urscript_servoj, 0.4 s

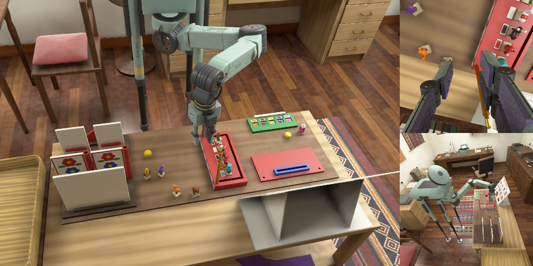R joints -57 106 78 96 72 101 116, 722 56 964, -1 0 -100, -36 93 0, 32. Torso joints 612. Base. Camera 1439 -100 1782, -66 14 -74, 15 99 5
servoj([-0.9947, 1.8477, 1.3549, 1.6806, 1.2578, 1.7563, 2.0314])
rq_move(186)
set_torso([0.612])
set_base([0.000, 0.000, 0.0000])

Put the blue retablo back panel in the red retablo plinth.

servoj([-0.7423, 1.9118, 1.3912, 1.5579, 1.2012, 1.7424, 1.5669])
